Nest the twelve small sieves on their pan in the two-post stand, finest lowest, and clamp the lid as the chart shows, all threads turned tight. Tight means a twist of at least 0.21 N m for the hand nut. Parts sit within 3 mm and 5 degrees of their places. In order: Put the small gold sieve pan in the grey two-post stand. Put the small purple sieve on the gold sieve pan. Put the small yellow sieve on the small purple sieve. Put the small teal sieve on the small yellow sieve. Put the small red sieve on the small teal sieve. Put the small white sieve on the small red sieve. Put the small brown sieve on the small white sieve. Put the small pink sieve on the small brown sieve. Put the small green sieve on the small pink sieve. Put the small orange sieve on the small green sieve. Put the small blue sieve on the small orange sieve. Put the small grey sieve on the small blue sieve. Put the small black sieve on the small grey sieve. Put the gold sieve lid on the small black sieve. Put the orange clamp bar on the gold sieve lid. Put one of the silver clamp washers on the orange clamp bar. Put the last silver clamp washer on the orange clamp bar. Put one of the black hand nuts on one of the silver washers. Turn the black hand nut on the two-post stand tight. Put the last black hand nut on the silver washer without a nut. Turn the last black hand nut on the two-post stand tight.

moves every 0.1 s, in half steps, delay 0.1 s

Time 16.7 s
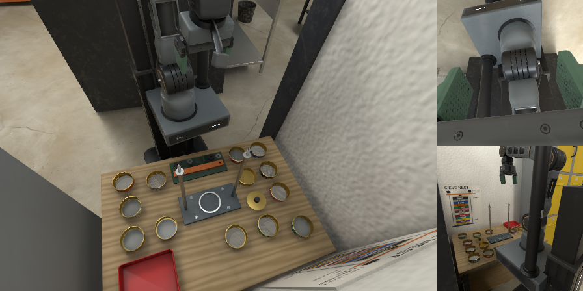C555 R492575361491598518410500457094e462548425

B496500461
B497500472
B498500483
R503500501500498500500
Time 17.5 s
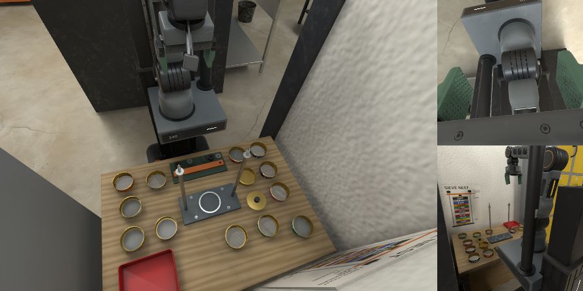C555 R484575359493598518406500467094e461548427

R527556503497500499500
R540584504495500498500
R546596504495500498500
R548602503495500498500
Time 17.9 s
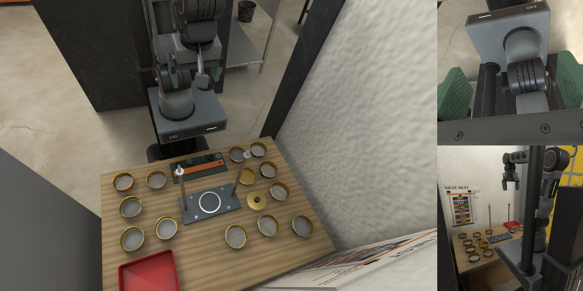C555 R490588360494598516406500467094e459549428

R550604503495500498500
R551606505495500498500
R551604505495500498500
R550604503495500498500
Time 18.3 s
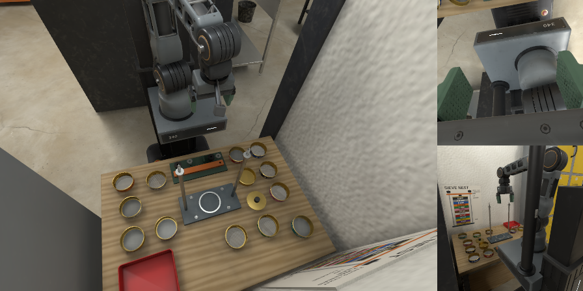C555 R501610360495599513406499467094e458548425

R550606503494500496500
R551606505494500496500
R549604505494500496500
R551604505495500498500
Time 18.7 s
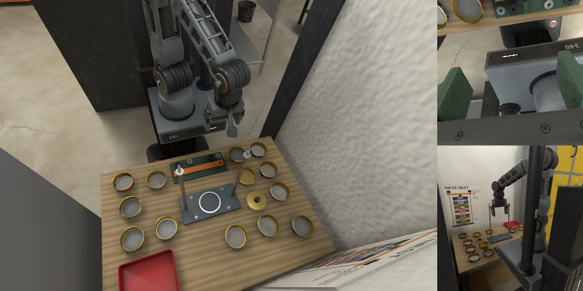C555 R511632361496599509406500467094e463547416

R550606503495500498500
R550606503494500496500
R550604503494500496500
R551604505494500496500
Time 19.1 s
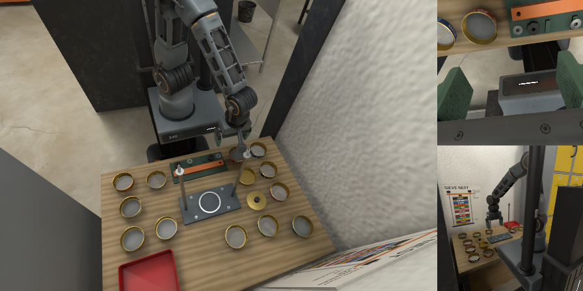C555 R522655362498600506406500467094e475548404

R552604502495500498500
R550604503495500498500
R548602503494500496500
R541586502494500496500
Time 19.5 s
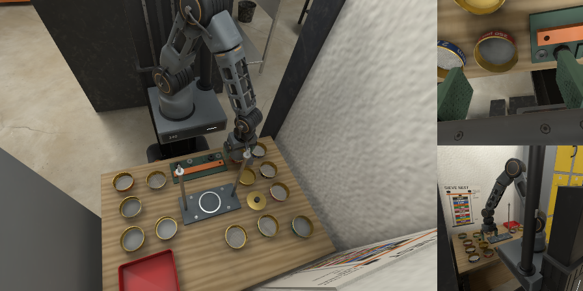C555 R532676363499600502406500467094e493555392

R530562501
R517534500497500499500
hold
R502500499
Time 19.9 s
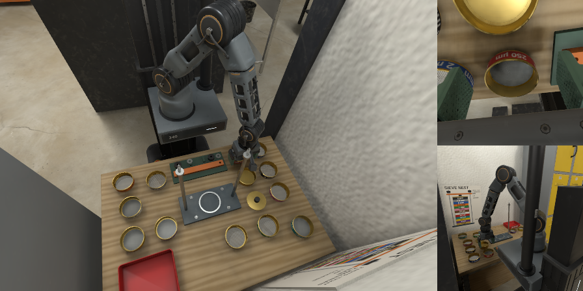C555 R538688363500600500406500467094e505563386

hold
B501500500
B508500500
B518500500
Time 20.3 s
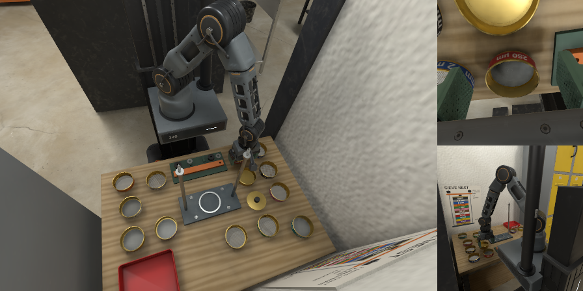C555 R538687363500600500406500467094e505563386

B523500500
B516500500
hold
hold
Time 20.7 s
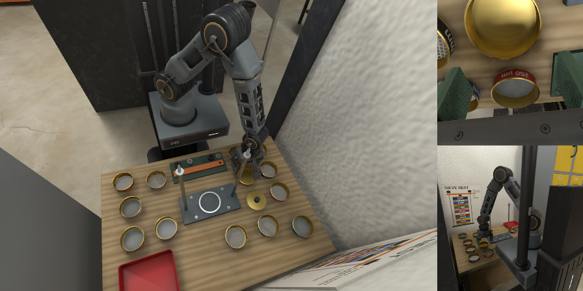C555 R540688355500600500406500467094e508563379

hold
hold
hold
R506502483
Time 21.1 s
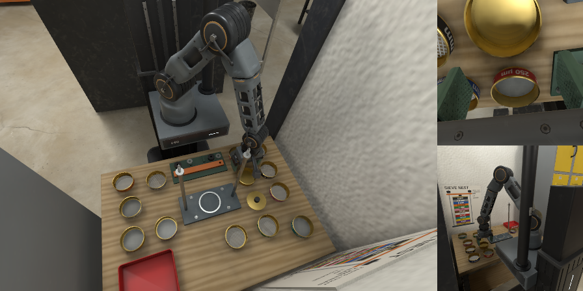C555 R540687356500600500406500467094e508563379

R513506465
R515516460
R512526468
R507538478
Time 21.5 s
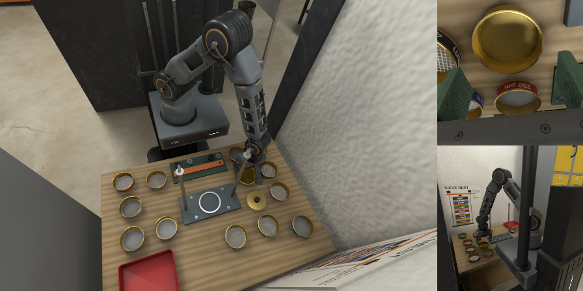C555 R543690349500600500406500467094e509566376

R504546488
R502542495
R501532497
R500516500
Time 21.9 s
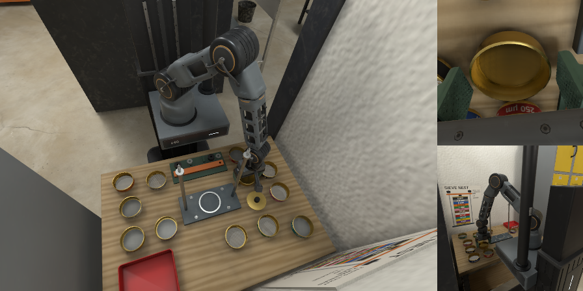C555 R543698347500600500406500467094e514572371

R500506500
hold
R500500500500500500460
R500498500500500500460
R500498500500500500460
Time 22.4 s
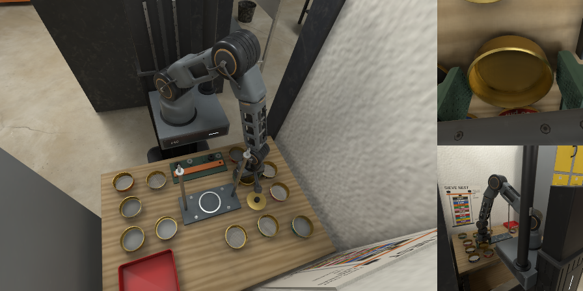C555 R543700347500600500406500467094e515574370

hold
R500500500500500500460
R500500500500500500490
R500498500500500500490
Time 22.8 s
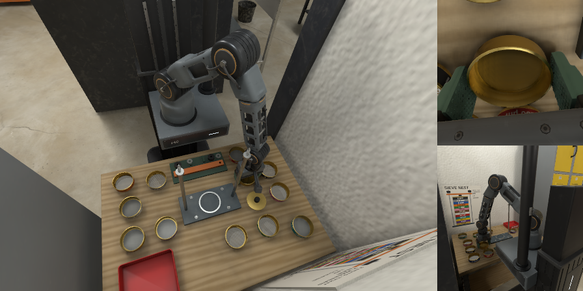C555 R543700347500600500406500467081e515574370

R500490500500500500490
R500476500
R500454500
R500436500
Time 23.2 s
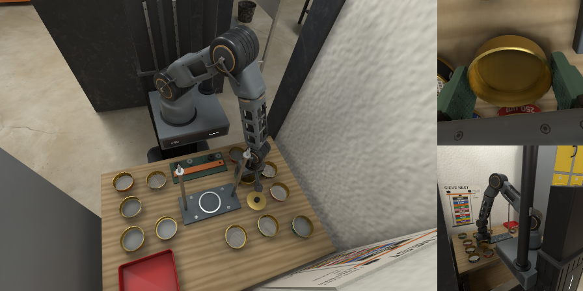C555 R544696347500600500406500467081e514572371

R500428500
R500432500
R499456498
hold
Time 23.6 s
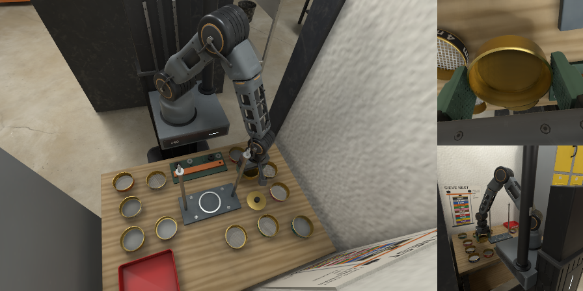C555 R544682347500600499406500467081e506564377

R500500500
hold
hold
hold
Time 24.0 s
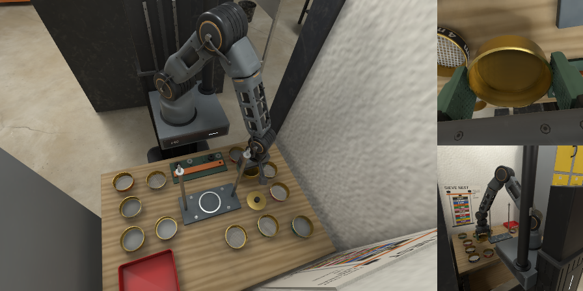C555 R543682347500600500406500467081e505563377

R473504495497500499500
R441510490
R414514481495502498500
R401518475495502498500
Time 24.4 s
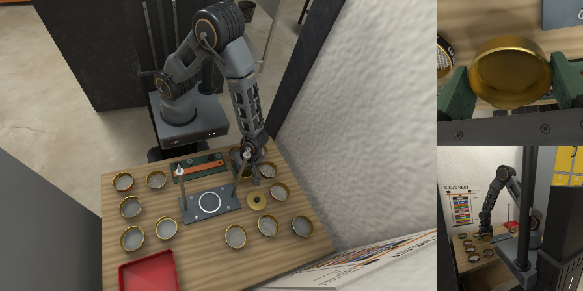C555 R535683346501600498406500467081e503562377

R397518464496500500500
R399518452
R410518435
R423516424501502502500
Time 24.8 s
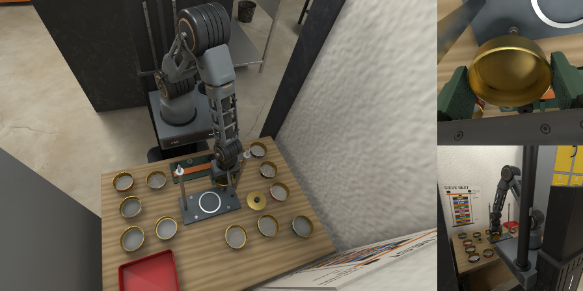C555 R514687337502600496406501467081e495561371

R446514418503504503500
R468512420
R486518439503502503500
R495524463
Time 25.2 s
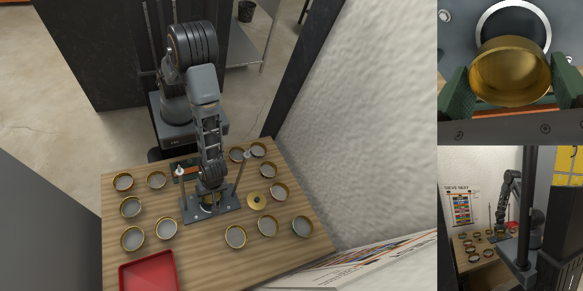C555 R504690321501600498405500469081e489565360

R499518485
hold
hold
R502502499
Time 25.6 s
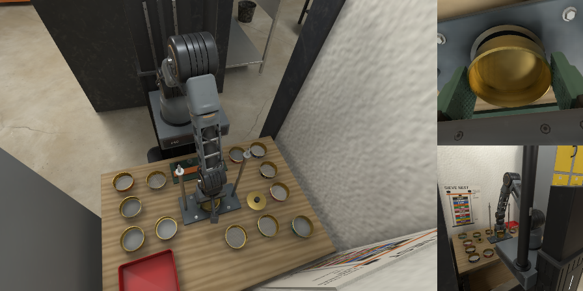C555 R504693318500600499405500469081e489569356

R504508500
R503510501
R501510502
R500508500
